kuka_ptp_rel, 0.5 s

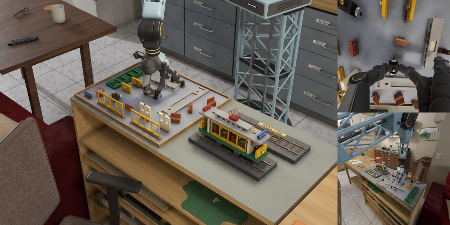R joints 3 57 31 90 -38 46 -151, 752 219 922, -4 -1 -100, -96 -27 4, 20, tips 0 -23 175, 30 109 170, 0 20 177, -30 108 169. Torso joints 632. Camera 1609 1631 1957, -45 -69 -57, -83 56 -2

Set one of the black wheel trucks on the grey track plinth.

PTP_REL {A1 -8.32, A2 -3.92, A3 -1.12, A4 -0.14, A5 5.55, A6 3.22, A7 17.60}
GRIP(5.8)
SET_index({index_x 0.0, index_y -2.3, index_z 1.6})
SET_ring({ring_x 0.0, ring_y -10.9, ring_z 5.3})
